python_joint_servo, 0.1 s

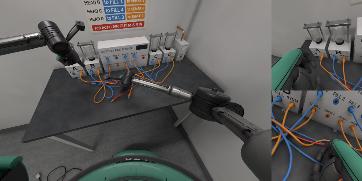R joints 61 12 -79 80 27 -62 75, 536 103 854, -1 22 -97, 100 6 0, 0, tips 18 36 104, 19 57 105, 6 43 72, -10 41 65, -21 39 58. L joints 107 65 -103 114 54 -83 112, 532 299 1047, 22 -15 -96, -58 -82 0, 14, tips 17 -27 106, 17 -67 107, 7 -44 74, -10 -40 66, -21 -39 60. Torso joints 300. Base. Head 0 47. Camera 109 1 1350, 63 0 -78, 0 -100 0
right.servo_j([1.071, 0.201, -1.382, 1.399, 0.473, -1.085, 1.314])
right.gripper.move(0.000)
right.move_thumb(0.018, 0.036, 0.104)
right.move_index(0.019, 0.057, 0.105)
right.move_middle(0.006, 0.043, 0.072)
right.move_ring(-0.010, 0.041, 0.065)
right.move_little(-0.021, 0.039, 0.058)
left.servo_j([1.861, 1.141, -1.793, 1.993, 0.949, -1.456, 1.949])
left.gripper.move(0.014)
left.move_thumb(0.017, -0.027, 0.106)
left.move_index(0.017, -0.067, 0.107)
left.move_middle(0.007, -0.044, 0.074)
left.move_ring(-0.010, -0.040, 0.066)
left.move_little(-0.021, -0.039, 0.060)
torso.move(0.300)
base.move(0.000, 0.000, 0.000)
head.move(0.001, 0.821)

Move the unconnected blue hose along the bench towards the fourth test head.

right.servo_j([1.053, 0.184, -1.390, 1.362, 0.451, -1.057, 1.318])
right.gripper.move(0.008)
right.move_thumb(0.018, 0.030, 0.107)
right.move_index(0.018, 0.063, 0.108)
right.move_middle(0.006, 0.043, 0.075)
right.move_ring(-0.010, 0.041, 0.066)
right.move_little(-0.021, 0.039, 0.059)
left.servo_j([1.861, 1.141, -1.793, 1.991, 0.949, -1.454, 1.947])
left.move_middle(0.007, -0.044, 0.075)
left.move_ring(-0.010, -0.041, 0.066)
left.move_little(-0.022, -0.039, 0.059)
